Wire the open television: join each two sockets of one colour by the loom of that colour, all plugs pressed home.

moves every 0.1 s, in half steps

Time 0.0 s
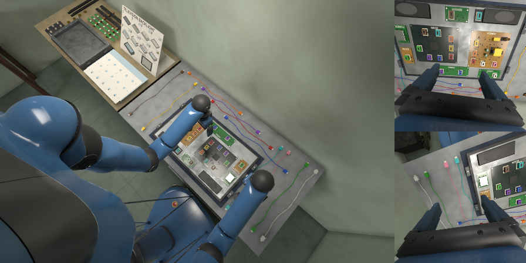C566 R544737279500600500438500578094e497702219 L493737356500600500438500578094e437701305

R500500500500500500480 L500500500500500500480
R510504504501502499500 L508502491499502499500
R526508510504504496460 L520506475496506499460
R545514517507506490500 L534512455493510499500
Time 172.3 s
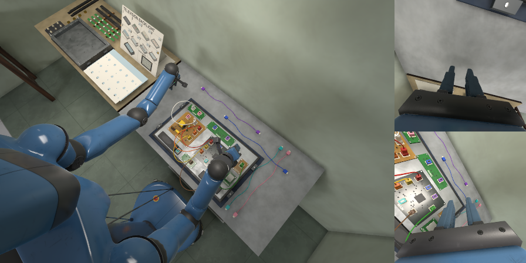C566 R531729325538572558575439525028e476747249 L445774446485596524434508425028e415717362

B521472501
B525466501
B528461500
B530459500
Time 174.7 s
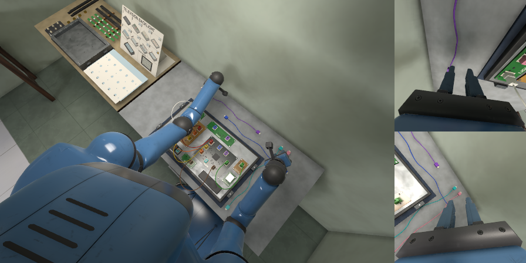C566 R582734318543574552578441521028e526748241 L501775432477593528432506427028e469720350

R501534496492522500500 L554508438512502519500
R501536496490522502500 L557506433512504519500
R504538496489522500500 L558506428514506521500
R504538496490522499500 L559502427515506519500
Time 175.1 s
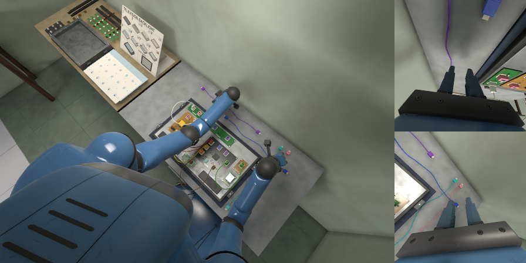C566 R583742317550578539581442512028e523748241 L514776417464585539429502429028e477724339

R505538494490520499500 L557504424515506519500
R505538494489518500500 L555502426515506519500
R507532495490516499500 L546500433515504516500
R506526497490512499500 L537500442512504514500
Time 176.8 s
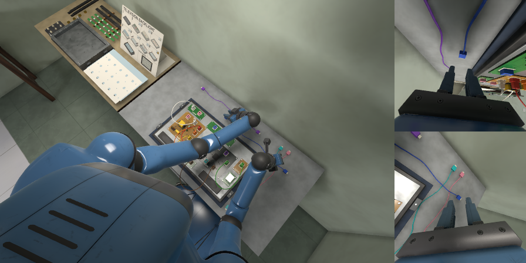C566 R585753315556581521582442505028e521748243 L529777396454571553425500434028e487725324

hold
L500518500501500501500
L501536499501498501500
L501538499
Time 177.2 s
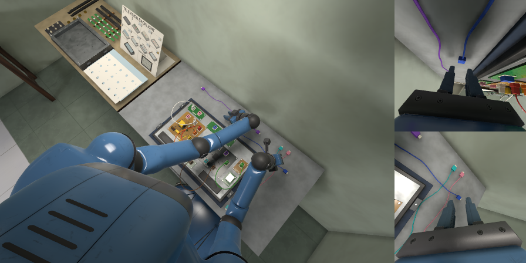C566 R585753315556581521582442505028e521748243 L529782396453570553425500433028e489724325

L501534501
L500528500
L500520500
L500512500
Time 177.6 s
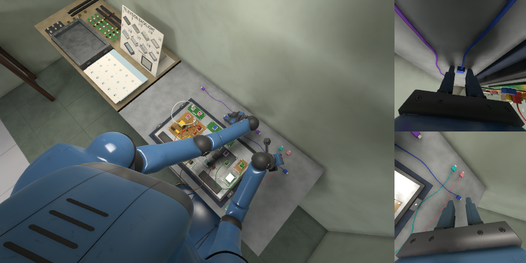C566 R585753315556581521582442505028e521748243 L529787396453570553426500433028e491721326

L500506500
hold
hold
L500502500500500500472
hold
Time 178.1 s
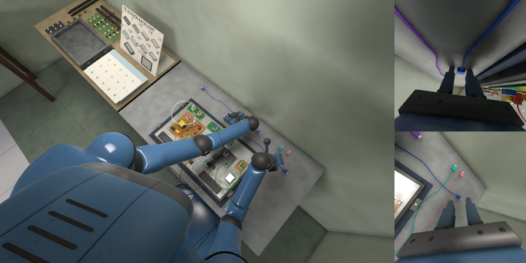C566 R585753315556581521582442505028e521748243 L529788396453570553425500433028e492720327

hold
hold
hold
hold
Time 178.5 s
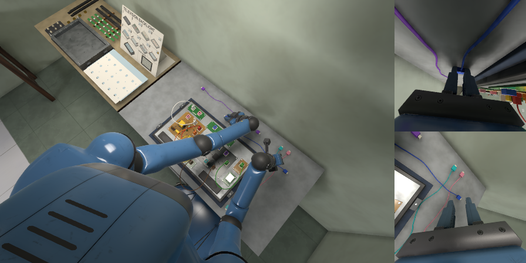C566 R585753315556581521582442505028e521748243 L529788396452570553426500433017e492720327

hold
hold
R507512501493500502500 L501482499
R516524501483500503500 L506464497499502499500
R524536498473498502500 L505454494496504499500
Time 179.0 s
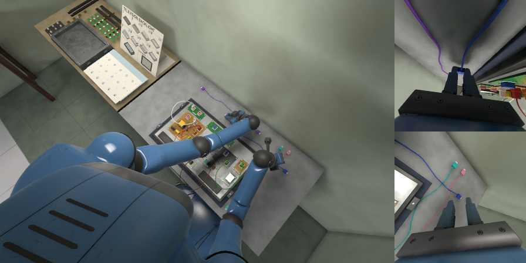C566 R587756315554583514583444510028e522747245 L530783395454571553425500434017e490723325

R530544497465496503500 L504452490490508499500
R531548496458494504500 L501460490484514499500
R531544496455494507500 L501474493480516501500
R530540497455492507500 L498486496479516499500
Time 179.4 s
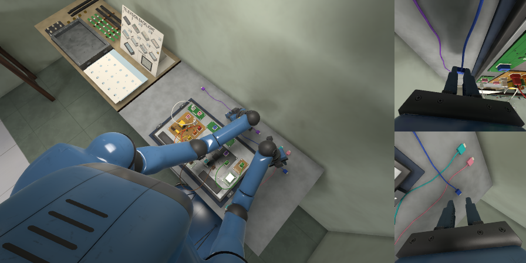C566 R594767314550586489584455530028e528743253 L530775393460578548418493443017e486727324

R525536499455490507500 L500490497479516499500
R523530496455488507500 L500494497479516499500
R522524493456486509500 L503496497477516498500
R524520489458484510500 L503498500479514497500
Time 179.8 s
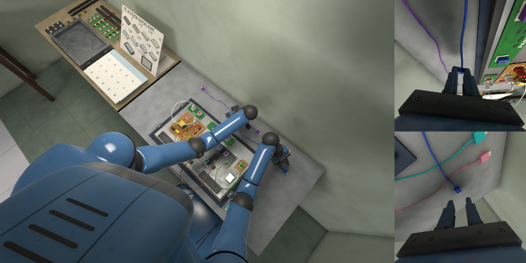C566 R599773313547581464582474551028e533735263 L531774393466586539412485455017e484728326

R524518486459484511500 L504498501479512497500
R521514486464486510500 L506498503481512496500
R517508488471486508500 L506496503484510496500
R511504491478490507500 L504498501489506498500
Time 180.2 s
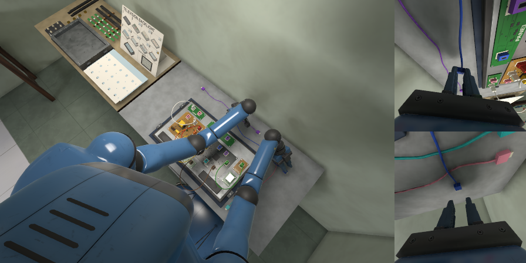C566 R603776311546574450578493562028e538729270 L532774393471591531408482464017e484726329

R507502493485492505500 L503498500493504499500
R504502496492496503500 L501498501496502499500
L500498500
hold
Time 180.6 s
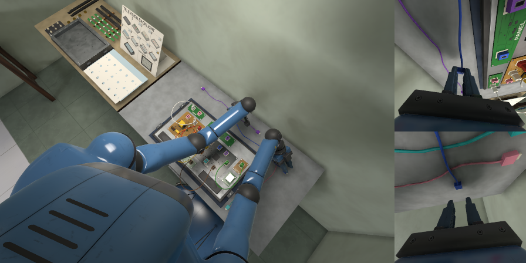C566 R605777310546571446576501565028e539726272 L532774394472592528408482467017e484725330

hold
hold
R499518501501498499500
R500536503501496499500
R501540501
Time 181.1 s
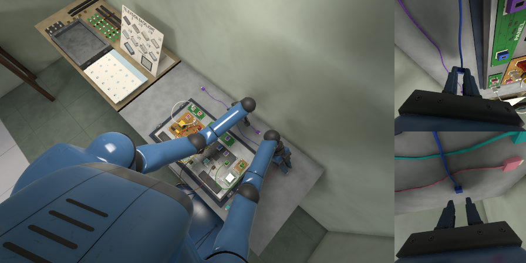C566 R605781310547571447575500566028e539726272 L532774393472592528408482467017e484725330

R501536501500498500500
R500528500
R499518501
R499510501
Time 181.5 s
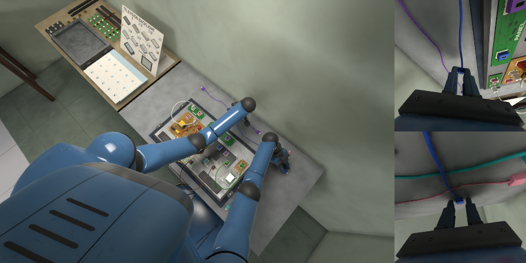C566 R605787310547571448574500567028e539724274 L532774394472592528408482467017e484725330

R500506500
hold
hold
R500502500500500500472
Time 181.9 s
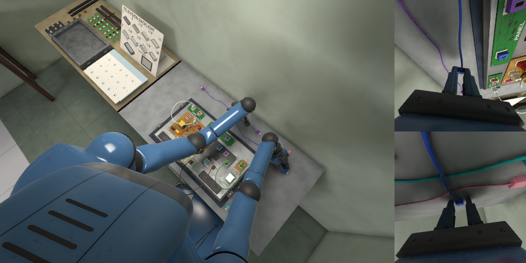C566 R605788310547571448574500567028e540724274 L532774393472592528408482467017e484725330

hold
hold
hold
hold
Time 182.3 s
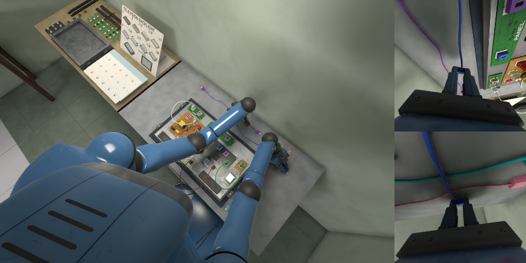C566 R604788310547571447574500567017e540724274 L532774393472592528408482467017e484725330

hold
hold
hold
R497480503 L496498507494500497500
R493458507504500501500 L492496514488500492500
